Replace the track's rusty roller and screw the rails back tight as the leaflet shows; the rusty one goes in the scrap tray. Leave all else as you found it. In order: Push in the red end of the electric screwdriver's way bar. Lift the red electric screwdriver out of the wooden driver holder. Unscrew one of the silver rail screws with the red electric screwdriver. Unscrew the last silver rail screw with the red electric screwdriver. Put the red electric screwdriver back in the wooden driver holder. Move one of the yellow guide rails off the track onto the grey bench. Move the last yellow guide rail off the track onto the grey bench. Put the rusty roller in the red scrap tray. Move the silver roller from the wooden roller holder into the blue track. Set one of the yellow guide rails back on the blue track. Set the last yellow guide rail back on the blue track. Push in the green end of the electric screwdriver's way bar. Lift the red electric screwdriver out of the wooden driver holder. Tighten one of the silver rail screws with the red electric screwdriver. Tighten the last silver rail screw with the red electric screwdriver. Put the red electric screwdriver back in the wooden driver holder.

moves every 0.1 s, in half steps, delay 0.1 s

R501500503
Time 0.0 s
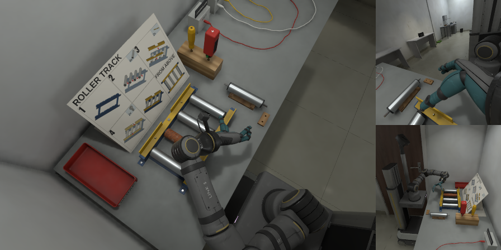C570 R538659307531555578592504461080t513490603i518589604m503590605e534647211

R501496503
R499488502e500488500
R499474502e500474500
R500460500e500460500
R502448501e500452500
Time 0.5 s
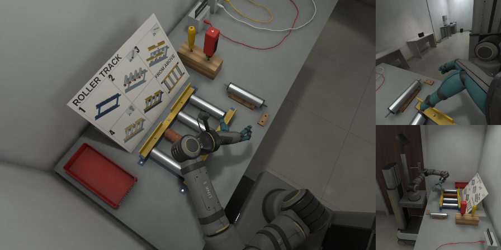C570 R538657307531555578592504461080t513490603i518589604m503590605e534646211

R502438501e502444501
R501438503e501444503
R501444503e499448502
R499448502e499450502
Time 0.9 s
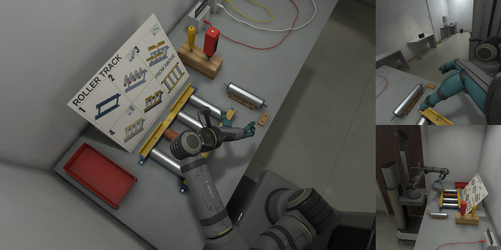C570 R538647307531555578592504461080t513490603i518589604m503590605e534637211

R499452502e500452500
R499454502e500452500
R501452503e500452500
R501452503e500452500
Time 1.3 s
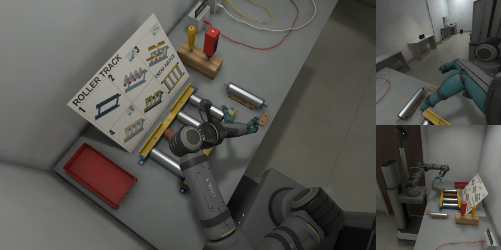C570 R538639307531555578592504461080t513490603i518589604m503590605e534628211

R501452503e500452500
R501452503e500452500
R501452503e500452500
R502452501e500452500
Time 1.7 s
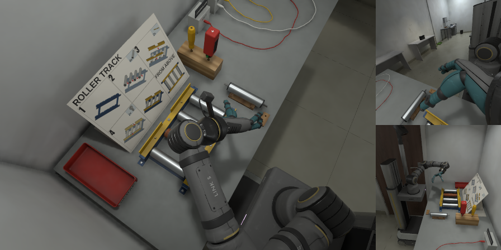C570 R538630307531555578592504461080t513490603i518589604m503590605e534620211

R500454500e500452500
R499454502e500452500
R499454502e498454499
R501452503e498452499
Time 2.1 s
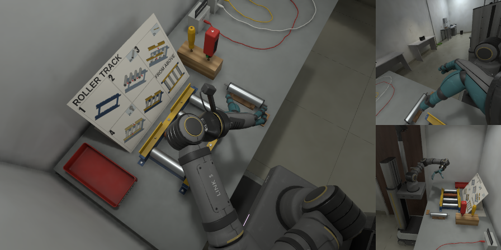C570 R538622307531555578592504460080t513490603i518589604m503590605e534612211

R501458503e499452497
R501468503e501460498
hold
hold
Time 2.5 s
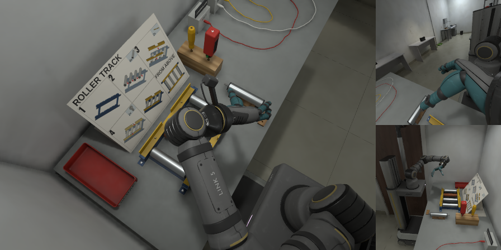C570 R538615307531555578592504461080t513490603i518589604m503590605e534604211

hold
hold
B492500500
B480500500
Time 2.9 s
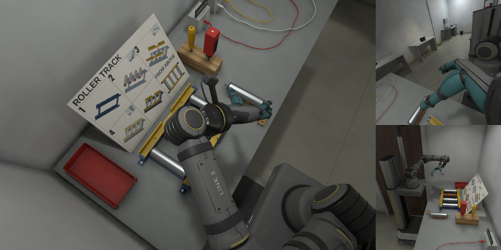C570 R538614307531555578592504461080t513490603i518589604m503590605e534603211

B472500500
B475500500
hold
hold
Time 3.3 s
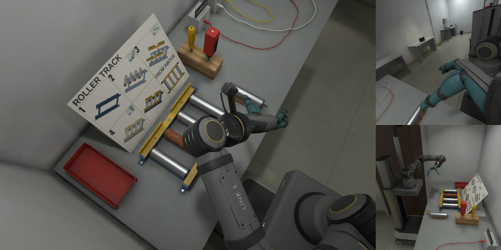C570 R548614301531555578592505461080t513490603i518589604m503590605e542603206

hold
hold
hold
hold
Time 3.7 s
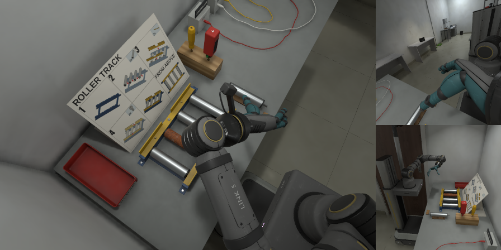C570 R547614301531555578592504461080t513490603i518589604m503590605e542603205

hold
hold
R499496504499498502500
R493488506498490506500
R487474510498480510500
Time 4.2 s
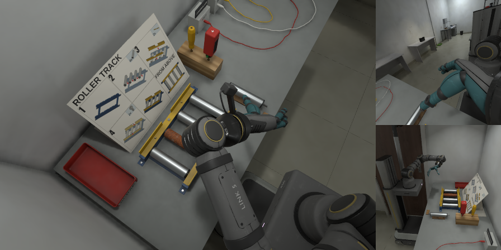C570 R547614302530555578592505461080t513490603i518589604m503590605e542602205

R480460514498470516500
R475444520496460522500
R471432525496450526500
R469420531497442531500e568420490
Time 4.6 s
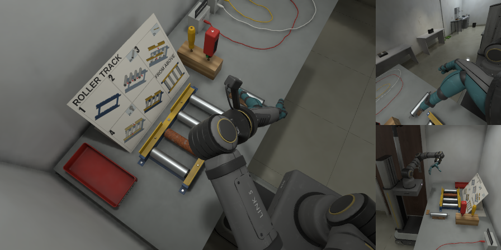C570 R542607304509559580597514479080t513490603i518589604m503590605e546597203

R470410538500436534500e581414497
R477404549502432535500e593408508
R485404561505430536500e601410522
R495410575510432536500e609410540
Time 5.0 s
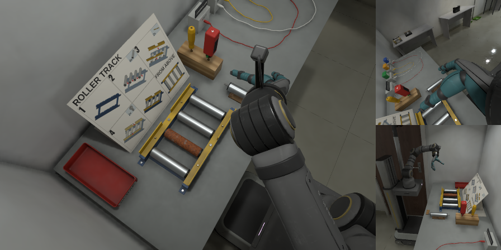C570 R536592310467557575593533516080t513490603i518589604m503590605e559582203

R504424594512436537500e610416560
R514448613513442533500e606426580
R521480630514450529500e599438600
R524516642517458524500e588452617
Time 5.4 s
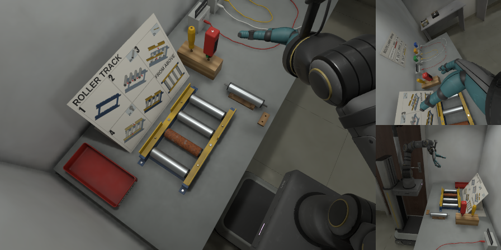C570 R535579326431542559572548550080t513490603i518589604m503590605e578568212

R522558648518466515500e570468630
R520598649517474506500e549484639
R517634644518480498500
R516662631517488489500
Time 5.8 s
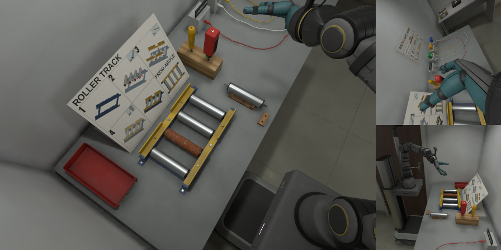C570 R539588350417531547556548567080t513490603i518589604m503590605e591561233

R516682613518492481500
R513692589517494472500
R512692564517492466500e459546606
R513682544517492462500e452550591
